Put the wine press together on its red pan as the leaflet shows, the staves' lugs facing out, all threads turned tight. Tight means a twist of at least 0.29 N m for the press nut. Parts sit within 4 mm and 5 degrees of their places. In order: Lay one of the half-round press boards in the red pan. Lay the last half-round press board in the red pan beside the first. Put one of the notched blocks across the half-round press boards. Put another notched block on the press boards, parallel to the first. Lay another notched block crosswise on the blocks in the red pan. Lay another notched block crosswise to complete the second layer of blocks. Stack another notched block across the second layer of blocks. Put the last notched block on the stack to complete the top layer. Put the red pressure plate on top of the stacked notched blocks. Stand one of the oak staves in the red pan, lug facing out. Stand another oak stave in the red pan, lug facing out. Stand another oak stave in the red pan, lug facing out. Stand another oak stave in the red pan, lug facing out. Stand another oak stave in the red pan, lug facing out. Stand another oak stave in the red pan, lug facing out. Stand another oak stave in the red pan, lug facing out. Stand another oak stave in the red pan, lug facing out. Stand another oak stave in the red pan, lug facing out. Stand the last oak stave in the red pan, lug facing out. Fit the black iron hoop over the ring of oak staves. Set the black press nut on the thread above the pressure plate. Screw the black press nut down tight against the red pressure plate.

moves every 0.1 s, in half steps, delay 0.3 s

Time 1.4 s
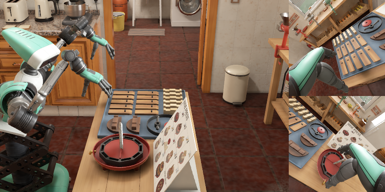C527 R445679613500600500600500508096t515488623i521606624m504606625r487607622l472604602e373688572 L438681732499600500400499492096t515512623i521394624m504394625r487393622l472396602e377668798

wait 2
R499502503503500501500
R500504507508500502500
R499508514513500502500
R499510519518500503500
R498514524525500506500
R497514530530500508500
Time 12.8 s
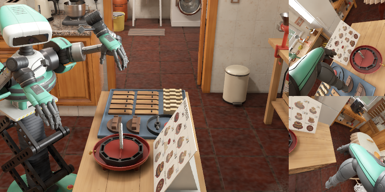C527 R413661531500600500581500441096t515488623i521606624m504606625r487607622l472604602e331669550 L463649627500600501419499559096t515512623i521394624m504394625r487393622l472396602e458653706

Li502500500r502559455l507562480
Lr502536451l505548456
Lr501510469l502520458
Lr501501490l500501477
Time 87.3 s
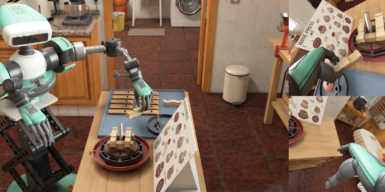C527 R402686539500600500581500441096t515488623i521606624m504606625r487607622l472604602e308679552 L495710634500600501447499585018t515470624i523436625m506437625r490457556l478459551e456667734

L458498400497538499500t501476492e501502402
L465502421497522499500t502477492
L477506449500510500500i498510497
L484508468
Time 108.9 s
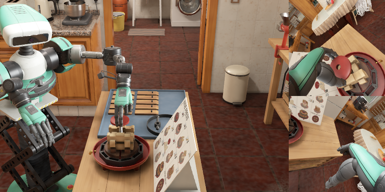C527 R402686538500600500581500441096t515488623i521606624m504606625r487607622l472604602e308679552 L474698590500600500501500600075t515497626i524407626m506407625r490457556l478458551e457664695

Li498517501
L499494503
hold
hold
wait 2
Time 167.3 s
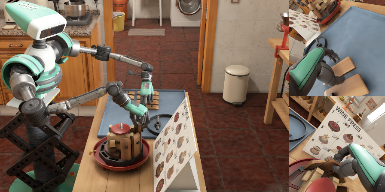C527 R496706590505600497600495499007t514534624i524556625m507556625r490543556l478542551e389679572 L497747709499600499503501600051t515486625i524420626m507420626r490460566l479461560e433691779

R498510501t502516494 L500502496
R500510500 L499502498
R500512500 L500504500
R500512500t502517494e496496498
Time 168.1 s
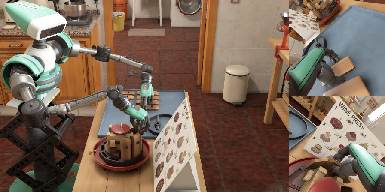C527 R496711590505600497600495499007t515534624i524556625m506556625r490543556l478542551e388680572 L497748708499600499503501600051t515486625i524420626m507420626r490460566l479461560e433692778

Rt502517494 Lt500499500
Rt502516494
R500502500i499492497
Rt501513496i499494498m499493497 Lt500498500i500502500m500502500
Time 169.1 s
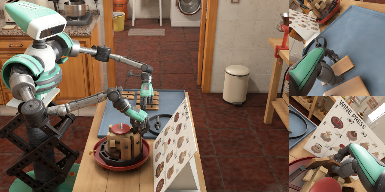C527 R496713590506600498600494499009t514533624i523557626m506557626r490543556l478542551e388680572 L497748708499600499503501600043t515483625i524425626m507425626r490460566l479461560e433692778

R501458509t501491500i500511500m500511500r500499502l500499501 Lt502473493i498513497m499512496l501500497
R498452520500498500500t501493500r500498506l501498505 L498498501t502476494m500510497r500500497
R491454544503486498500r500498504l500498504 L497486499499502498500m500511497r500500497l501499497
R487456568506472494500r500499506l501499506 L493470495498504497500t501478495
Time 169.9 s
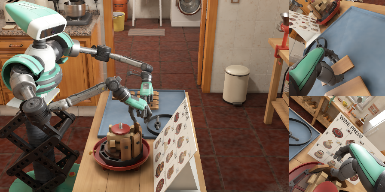C527 R495701598507600500599493509031t515524624i523569626m506570626r490541561l478540556e390678572 L497746707500600498504502600039t515481624i523427625m506427625r490460561l479460555e433691779

R486474580522434494500 L460450475468548461500t501485497m499507498r500499498
R487476581521434497500 L463452476464550463500t501486497i500508498l500499499
R487478581522434501500 L463456476460552468500t501488498i500507498m500506498r499499499
R486478583523434503500e562502547 L463456476457552470500l500499499
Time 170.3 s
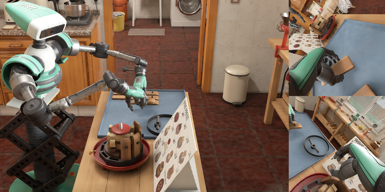C527 R491694616510598515586484548031t515524624i523570626m506570626r490540565l479539560e391680573 L490734702519597485528510596039t515481624i524427626m507427625r490460558l479460552e429689786

R486478583522434506500 L466458474454550473500t501485498r500498499
R487480581520434507500 L467458471453550479500t501483497i499508499m499507498
R488482586519436509500 L468460470450550483500t501482497
R487484589518438510500 L467462468450550485500e515530454
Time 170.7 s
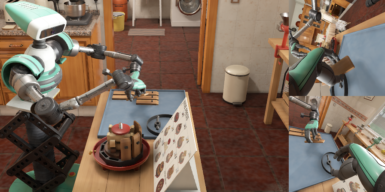C527 R487689633499595532556474579031t515524624i523570626m506570626r491540566l479539560e401682581 L483724695530582451563521575039t515482624i524428625m507428625r490458557l478458551e425693789

R484484591513446511500 L466462462453546491500t501484497e520524447
R481488590510458508500 L465460456460540495500
R481496571505474504500 L469468455473528497500t501485497m500506498
R484504549 L478480459486514499500t501486497i499508498
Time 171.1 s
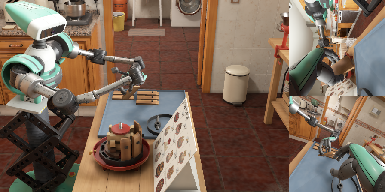C527 R483685651476589539517464592031t515524624i523570626m506570626r491540566l479539560e416679598 L476714688517555418587530538039t515482624i524427626m506428625r490457556l478458551e426700783

R491506524501498502500 L488492475496506500500
L494498490498502501500
Lt501483497m500507498
Lt502481496i499509498m500508498
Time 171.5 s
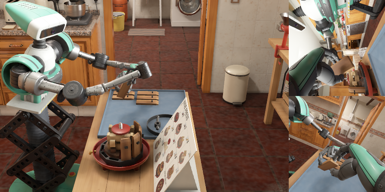C527 R479684665465586537499461592031t515524624i523570626m506570626r491540566l479539560e422677610 L470707678500536407594533512039t515482624i524428626m506427625r490457556l478458551e429704773

R498500501t500502500i500498500m500497500 L500498500t502480496
R496510505t500505500i500494500m500494500
R493524511t500505500m500494500 Lt502481496
R490530515t500505500i500494500m500494500
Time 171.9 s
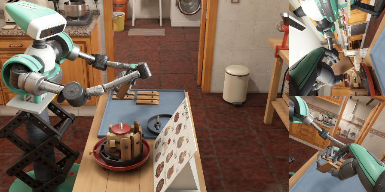C527 R479685666464586537499460592031t515524624i523570626m506570626r491540566l479539560e422678610 L469707677499535406594533511039t515482624i524428625m507428625r490457556l478458551e430704772

R491524512t500504500i500494500m500494500
R494512506t500504500i500494500m500494500 Lt501482497
Rt500504500i500494500m500495500
Rt500505500
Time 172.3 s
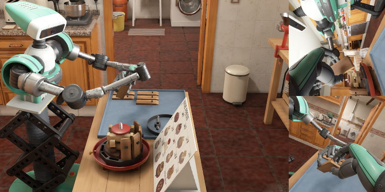C527 R477689668464586537499460592019t515529624i523563626m506563626r491540566l479539560e421681609 L469707677499535406594533511039t515482624i524428625m507428625r490457556l478458551e430704772

Rt500503499i500498499m500497499
Rt501514495i499493497m499492496r500500498l500500498
Rt502523490i498488495m499488493r500500497l501500497 Lt502483497i499508499m499507498
Rt502522491m499489494 Lt502484497
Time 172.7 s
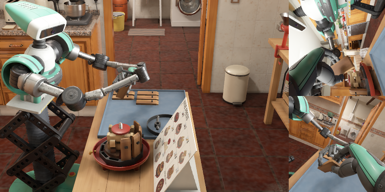C527 R477690669464586537500460592010t515533625i524557626m507557626r491540566l479539560e421683609 L469707677499535406594533511039t515482624i524428625m507428625r490457556l478458551e430704772

Rt502521492r500500497l501501497
Rm499489495r499500497 Lt501486498i499507499m500506499
Rl500500498 Lt501494499i500503499m500502499
Rr500500497l500500498 L499500503t500501500i500499500m500500499
Rt502520493i497490496m499490495l500500498 Lt500501500i500499500m500499500
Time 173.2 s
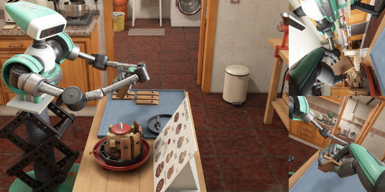C527 R477690669464586537500460592007t515534624i524556625m506556625r491540562l479540556e421683609 L469707677499535406594533511039t515482624i524428626m506428625r490457556l478458551e430704772

Rt502519493r500501497l500501498 L500498504t500501500i500498500m500498500
Rl500501498 L500494516t500502500i500498500m500498500
Rt502518494 L504488530t500504500i500495500m500495500
R502496487m500491496r500501499l500501499 L519488549i500495500r500501502l500501501
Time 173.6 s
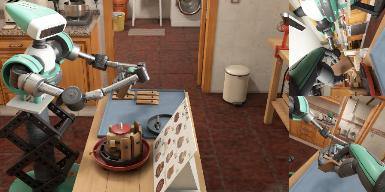C527 R477690669464586537500460592007t515534624i524556625m506556625r490540559l479540554e421683609 L469707677499535406594533511042t514484624i524426626m506426625r490457556l478458551e430704772

R503496470497502499500t502519493l500501499 L539490563t501501500r500502506l500502505e506480515
R508500438491508493500r500501499e485488462 L550496566507492500500t501499500r500501504l500502504e507474519
R508510410485516486500 L549502560519484501500r500503504l501501506e500472528
R506516388478524478500 L540504553532470502500r500502504
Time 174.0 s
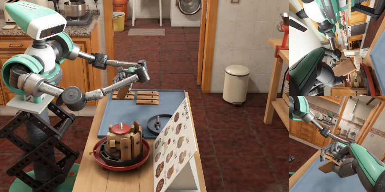C527 R477690668464586537499460592007t515534624i523556625m505556625r490541557l478541552e421683609 L471705683499535406594533511050t514487624i524422626m506422625r490457556l478458551e429703775

R503524378470530476500 L531504549542458505500l501500504
R502530376465534476500 L526506548550452510500
R503532378464534477500 L524510549550450515500r500499502
R502534385468528481500 L519514549549448520500
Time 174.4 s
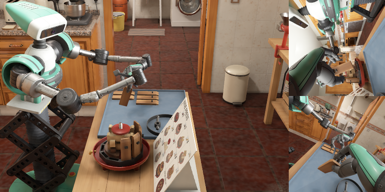C527 R480692651476592531506469595007t515534624i523556625m506556625r490542556l478542551e415681598 L481706696509546412591532526050t515486624i524420626m506421625r490461563l479461558e429698781

R499530396474522487500e449492453 L517516548546448524500
R496522421484514493500 L512518548545448529500e488458530
R495514447t501518494r499501500 L509522548543448533500
R497506474497502499500 L505524548538448538500
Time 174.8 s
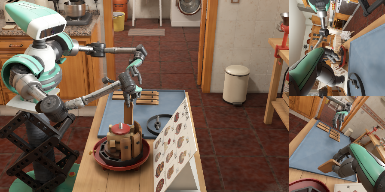C527 R482700626497599512525490596007t515534624i523556625m506556626r490542556l478542551e403682583 L486709707529575440571525565050t515486624i524420626m506421625r490460565l479461560e423690792

L500530548535448540500
R500500500 L495534551530452540500
Ri499491497 L489540553524458537500
L481548555516470528500
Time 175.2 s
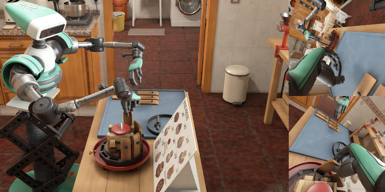C527 R481703613501600505531495595007t515534624i523556625m506556626r490543556l478542551e398681578 L488715719523594477537513592050t515486624i524420626m506421625r490460566l479461560e421683797

L471554554508484514500
Rt501517494m500492496 L461568553503494505500
Rt501516495i499492497 L457580549
L464574533
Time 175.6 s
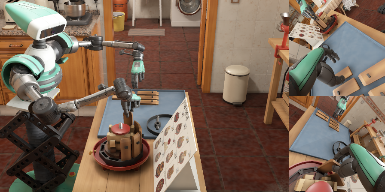C527 R481703613501600504531496595007t515534624i523556625m506556626r490543556l478542551e398681578 L485723730502600497506502600050t515486624i524420626m506421625r490460566l479461560e419681800

Rt501515495 L480556517
L493532504
Rt501515495i498493497m500493496 L498512501
hold
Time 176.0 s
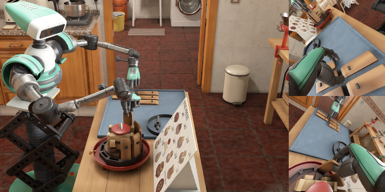C527 R481703613501600504531496595007t515534624i524556625m506556626r490543556l478542551e398681578 L476738740499600499503501600050t515486624i524420626m506421625r490460566l479461560e410682806

hold
Rt501516494m499492496
R499500498499500498500t502517494i498492497m499491496 L501502497
R499502494499502498500 L500504496501500502500
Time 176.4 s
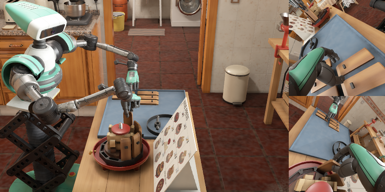C527 R481703613501600504531496595007t515534624i524556625m507556625r490543556l478542551e398681578 L475743740499600499504501600050t515486624i524420626m506421625r490460566l479461560e409683806

R497502490497502499500t502518494i498491497 L499506494
R497502490497502499500 L500506496e503496498
R499504494 L499508498
R499506498 L499510503
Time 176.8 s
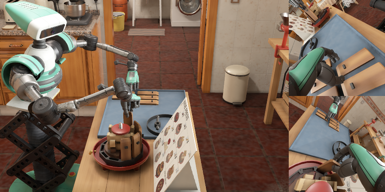C527 R481704612502600504532496595007t515534624i523556625m507556625r490543556l478542551e397681578 L475743740499600499504501600050t515486624i524420626m506421625r490460566l479461560e409683806

R500508500 L498512501
R500508500 L500512500
R499508498t502516494 L500512500
R497508499i499492497 L499508498
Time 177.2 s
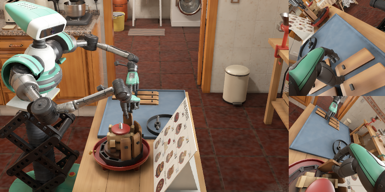C527 R481705611502600503532497595007t515534624i523556625m507556625r490543556l478542551e397681577 L475745739499600499504501600050t515486624i524420626m506421625r490460566l479461560e410683806

R498510501 L499502494
R500512500 L498500492
R500512500t502517494 L499502494
R500510500 L501504497
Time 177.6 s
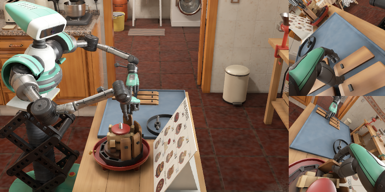C527 R481706611502600503532497595007t515534624i523556625m507556625r490543556l478542551e396682577 L475747739499600499504501600050t515486624i524420626m506421625r490460566l479461560e410684805

R500510500 L500504500
R500510500 L500504500
R498512501
R498512501 L500500500
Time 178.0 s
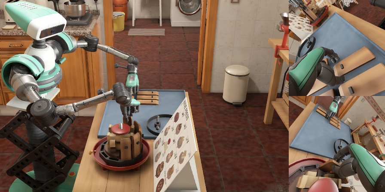C527 R481709611502600503532497595007t515534624i524556625m507556625r490543556l478542551e396683577 L475748738499600499504501600050t515486624i524420626m506421625r490460566l479461560e411684805

R500510500
R500506500
hold
hold
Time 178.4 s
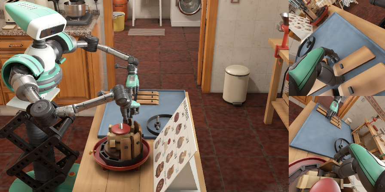C527 R481712611502600503532497595007t515534624i524556625m507556625r490543556l478542551e395684577 L475748738499600499504501600050t515486624i524420626m506421625r490460566l479461560e411685805

R500502500t501511497i499495498m499494498 Lt500495500i500505500m500504500
R501502502t500502500i500499500m500499500 Lm500505500
R500500504t500499500i500501500m500501500 Lt500495500i500506500m500505500
R500496504t500499500i500502500m500502500 Lt500496500i500506500m500505500
R502482503t500499500i500502500m500502500 Lt500495499i499503499m500503499
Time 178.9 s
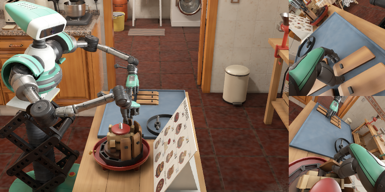C527 R481712611502600503532497595007t515534624i524556625m507556625r490543556l478542551e395684577 L475748738499600499504501600049t515485624i524421626m506422625r490460566l479461560e411685805

R500464500t500498500i500503500m500503500 Lt501481496i499508498m500508497r500500498l500500498
R489454493t500493500i500509500m500509500r500499502l500499502 Lt502469491i498513496m499513495r500500497
R472452484t500492500i500511500m500511500r500499504 L499496498t503466489i498516496m499515495l501500497
R446454462t500495500i500508500l501498505 L497484490t503466489i498517496m499517495r500500497
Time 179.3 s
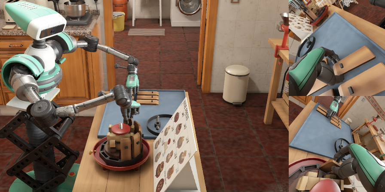C527 R481711612502600503532497595012t515532624i524558626m507558626r490543556l478542551e396684577 L475748738499600499504501600041t515483625i524427626m506426626r490460566l479461560e411685805

R420456443m499503500r500499506l501499503 L492470479499500498500r500500497l501500498
R402458428 L483458447499502494500t503467490l500500498
R395460423501500502500r500499505l501499503 L471454415499504487500t503469490m500516495r499500497l500500498
R392464422r500500502 L463452389498510476500t503471492i499515497m500515496l500500498
